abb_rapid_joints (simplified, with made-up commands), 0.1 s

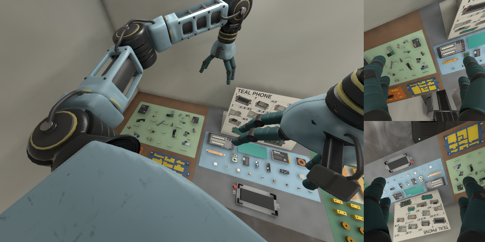R joints 121 31 -79 122 127 -98 6, 283 -60 487, 0 0 -100, 0 100 0, 112, tips 19 -66 131, 19 66 131, -19 66 131, -19 -66 131. L joints 95 32 -82 69 -90 101 -52, 578 192 383, 0 0 -100, 0 -100 0, 112, tips 19 66 131, 19 -66 131, -19 -66 131, -19 66 131. Torso joints 885. Base. Camera 118 36 718, 43 33 -84, 60 -80 -1
T_ROB_R: MoveAbsJ [120.8,31.2,-78.6,121.9,127.0,-97.8,6.0], v10, fine, tool0;
T_ROB_R: g_MoveTo 111.7;
T_ROB_R: Set_thumb [18.6,-65.8,131.2];
T_ROB_R: Set_index [18.6,65.7,131.2];
T_ROB_R: Set_middle [-18.6,65.7,131.2];
T_ROB_R: Set_ring [-18.6,-65.7,131.2];
T_ROB_L: MoveAbsJ [95.0,31.8,-81.9,69.3,-89.9,101.5,-52.2], v10, fine, tool0;
T_ROB_L: g_MoveTo 111.7;
T_ROB_L: Set_thumb [18.6,66.1,131.0];
T_ROB_L: Set_index [18.6,-66.1,131.0];
T_ROB_L: Set_middle [-18.6,-66.1,131.0];
T_ROB_L: Set_ring [-18.6,66.1,131.0];
Set_torso [884.6];
Set_base [0.0,0.0,0.0];

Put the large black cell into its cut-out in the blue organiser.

T_ROB_R: MoveAbsJ [120.5,31.7,-78.7,121.8,126.7,-97.9,5.4], v60, fine, tool0;
T_ROB_L: MoveAbsJ [95.0,31.0,-82.0,68.1,-90.0,101.4,-52.6], v50, fine, tool0;
Set_base [-0.6,0.6,0.0];
